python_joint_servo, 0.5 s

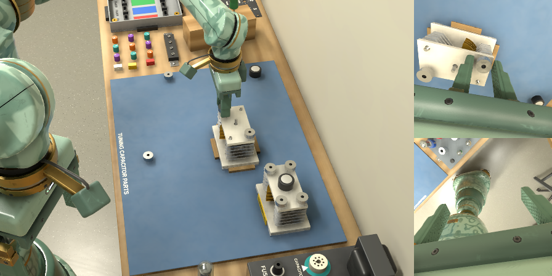R joints 137 47 -102 106 -101 127 -166, 385 -221 1308, 0 0 -100, 0 -100 0, 110. L joints 80 70 -94 104 107 -89 -91, 418 391 966, 0 0 -100, -48 88 0, 29. Torso joints 408. Base. Camera 663 -512 1864, -20 65 -73, 95 30 0
right.servo_j([2.389, 0.813, -1.776, 1.843, -1.767, 2.211, -2.889])
right.gripper.move(0.110)
left.servo_j([1.394, 1.226, -1.633, 1.809, 1.874, -1.549, -1.580])
left.gripper.move(0.029)
torso.move(0.408)
base.move(0.000, 0.000, 0.000)

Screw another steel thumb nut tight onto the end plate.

right.servo_j([2.390, 0.812, -1.776, 1.842, -1.767, 2.212, -2.890])
left.servo_j([1.466, 1.221, -1.723, 1.806, 1.884, -1.518, -0.408])
